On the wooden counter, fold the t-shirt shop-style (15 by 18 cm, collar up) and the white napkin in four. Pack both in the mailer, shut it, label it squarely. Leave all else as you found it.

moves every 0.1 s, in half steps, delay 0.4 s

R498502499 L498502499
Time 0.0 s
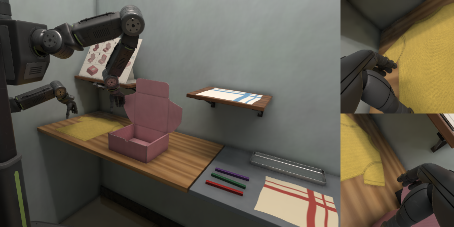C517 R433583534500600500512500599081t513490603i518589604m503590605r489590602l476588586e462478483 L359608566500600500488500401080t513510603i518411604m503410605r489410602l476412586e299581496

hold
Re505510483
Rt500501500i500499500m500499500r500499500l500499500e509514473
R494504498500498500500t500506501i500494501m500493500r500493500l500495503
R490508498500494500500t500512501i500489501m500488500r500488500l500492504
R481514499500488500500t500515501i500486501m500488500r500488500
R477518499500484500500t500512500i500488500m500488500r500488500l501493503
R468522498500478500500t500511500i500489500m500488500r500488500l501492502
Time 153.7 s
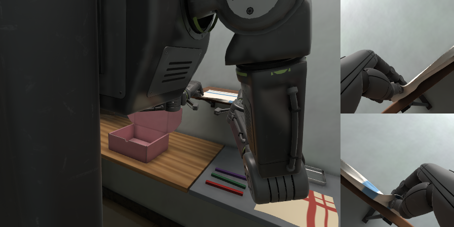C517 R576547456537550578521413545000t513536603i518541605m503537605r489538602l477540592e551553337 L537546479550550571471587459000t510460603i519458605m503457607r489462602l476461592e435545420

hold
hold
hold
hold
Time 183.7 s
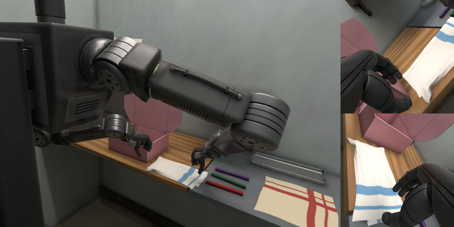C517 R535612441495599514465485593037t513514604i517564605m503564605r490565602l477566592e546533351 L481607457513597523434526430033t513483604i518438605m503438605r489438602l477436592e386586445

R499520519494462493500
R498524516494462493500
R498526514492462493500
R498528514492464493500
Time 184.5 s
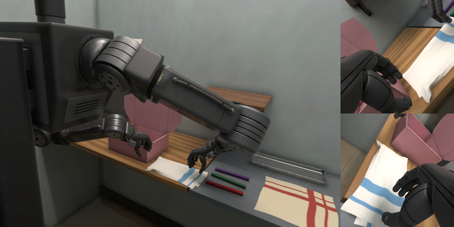C517 R535618448495600505427493568037t513514604i517564605m503564605r490565602l477566592e545543367 L481607457513597523434525430033t513483604i518438605m503438605r489438602l477436592e386586445

R498528504
R499528502499494497500
R498528499
R498526499
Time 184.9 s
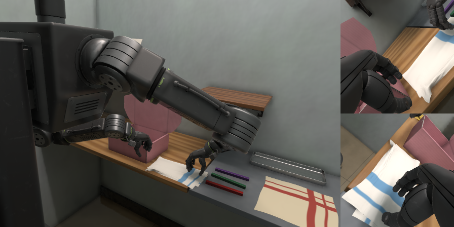C517 R535623450499600501416498555037t513514604i517564605m503564605r490565602l477566592e543546374 L481607457513597523434525430033t513483604i518438605m503438605r489438602l477436592e386586445

R498522499
R498516499
R498510499
hold
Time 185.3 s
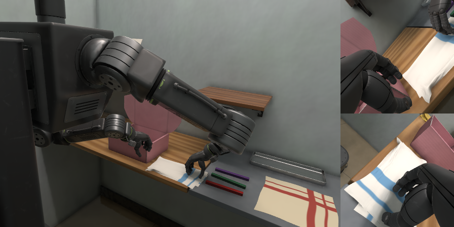C517 R536627450500600500414500550037t513514604i517564605m503564605r490565602l477566592e542549378 L481607457513597523434525430033t513483604i518438605m503438605r489438602l477436592e386586445

hold
Rt499500501
Rt499501501m500500501
hold
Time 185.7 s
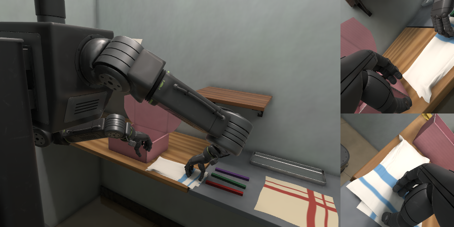C517 R536629450500600500413500550037t513514604i517564605m503564605r490565602l477566592e541550379 L481607457513597523434526430033t513483604i518438605m503438605r489438602l477436592e386586445

Rt500503500i500498500m500498500r500497500l500497500
R498508499t500505500i500496500m500495500r500495500l500495500
Rt500506500i500496500r500495500l500495500
R496510500i500496500m500495500r500495500l500495500
Rt500506500i500496500m500495500r500495500l500495500
R496510500t500506500i500496500m500495500r500495500l500495500
R496510500i500496500m500495500r500495500l500495500
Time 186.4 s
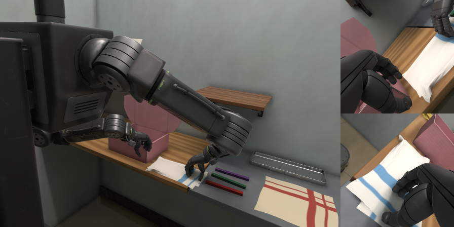C517 R536629450500600500414500550034t513515605i517562605m503562605r490562602l477563592e541550379 L481607457513597523434526430033t513483604i518438605m503438605r489438602l477436592e386586445

R494510500t500507499i500496500m500495500r500495500l501495500
R494510500t500508499i500496500m500495500r500495500l501495500
R494510500i500496500m500495500r500495500l500495500
R496508500i500496500m500495500r500495500l500495500
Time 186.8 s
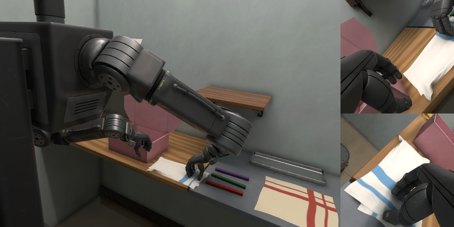C517 R535629450501600500414501550026t513518605i517557605m503556605r490556602l476557592e541550379 L481607457513597523434526430033t513483604i518438605m503438605r489438602l477436592e386586445

R496508500t501505500i500496500m500495500r500495500l500495500
R496508500i500496500m500495500r500495500l500495500
Rt500505500i500496500m500495500r500495500l500495500
R496508500t500501500i500495500m500495500r500495500l500495500
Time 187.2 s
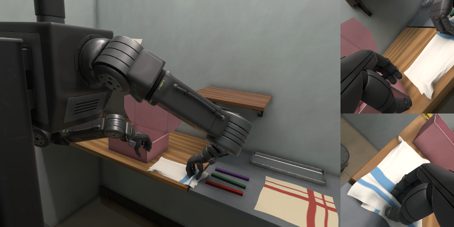C517 R535629451501600500414501550014t512524604i517552605m503550605r490550602l477551592e541550379 L481607457513597523434526430033t513483604i518438605m503438605r489438602l477436592e386586445

Ri500495500m500494500r500495500l500495500
Ri500494499m500494499
Ri500494498m500499499
Ri500494498
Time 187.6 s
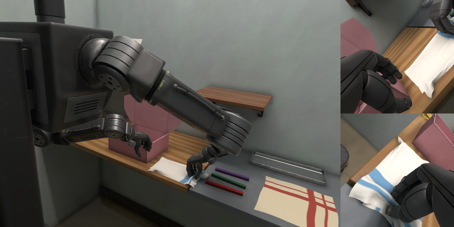C517 R534629451500600500414500550008t512526605i517547605m503545606r490543602l476544592e541550379 L481607457513597523434526430033t513483604i518438605m503438605r489438602l477436592e386586445

Ri500496499
hold
Rt500504499i500499500
Rt502520494i499493497m501496498
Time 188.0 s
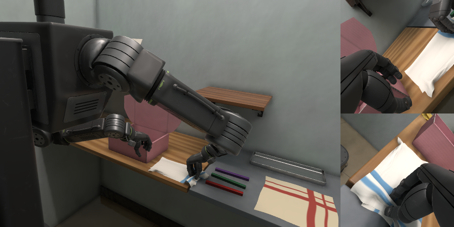C517 R534629451500600500414500550005t513524605i518543605m503541606r490539602l476540592e541550379 L481607457513597523434526430033t513483604i518438605m503438605r489438602l477436592e386586445

Rt504535483i498485492m501491495
Rt507542474i497478487m501488493
hold
hold
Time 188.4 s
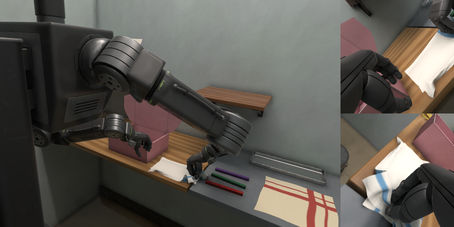C517 R534629451500600500414500550003t512525605i518541605m503541605r490538602l476539592e541550379 L481607457513597523434526430033t513483604i518438605m503438605r489438602l477436592e386586445

Rt506539474i497476486m501487493
Rt506539474
Rt506540474m501486493
R497504497
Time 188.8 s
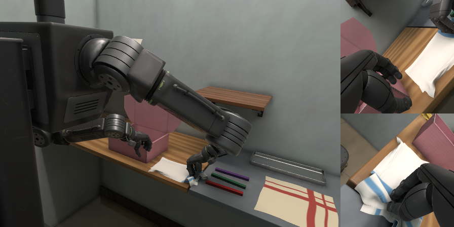C517 R534629451500600500414500550000t513531604i518542605m504541605r490538602l476539592e541550379 L481607457513597523434526430033t513483604i518438605m503438605r489438602l477436592e386586445

R496498498i497475485
R496492498m501487492
R494482500
R492474503
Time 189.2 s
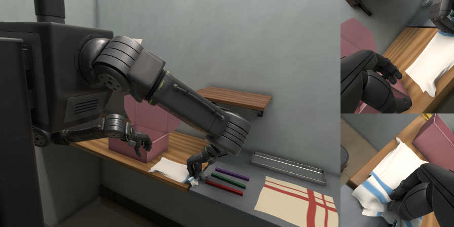C517 R534629451500600500414500550000t513532604i518542605m504540605r490538602l476539592e541551379 L481607457513597523434526430033t513483604i518438605m503438605r489438602l477436592e386586445

R487470505
R484468508501500503500e510482496
R478468511502500505500
R476468512504500506500
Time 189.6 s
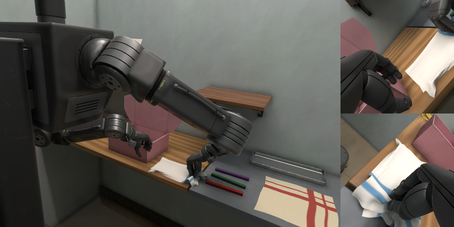C517 R534628451500600500414500550000t513532603i518542606m504540605r490538602l476539592e541550379 L481607457513597523434525430033t513483604i518438605m503438605r489438602l477436592e386586445

R473472513504500506500
R472474515505500509500
R470480516505500509500
R467484517505500509500
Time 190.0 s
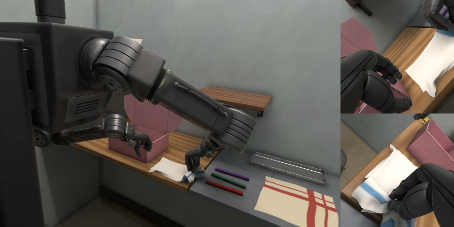C517 R531623453499600501414499550000t513533603i518542606m504540605r490538602l476539592e543548378 L481607457513597523434525430033t513483604i518438605m503438605r489438602l477436592e386586445

R465486518505500509500
R464488520504500510500
R464492520506500511500
R464496520506500511500
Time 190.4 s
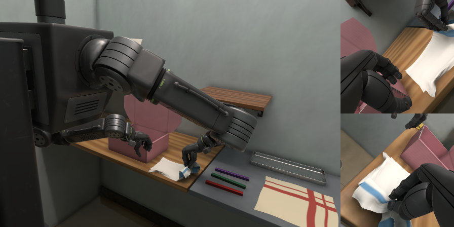C517 R527619455495600503414494550000t513533603i518542606m504540605r490538602l476539592e543547378 L481607457513597523434525430033t513483604i518438605m503438605r489438602l477436592e386586445

R462502519507500509500
R462508519505500509500
R462514519505500509500
R465518518
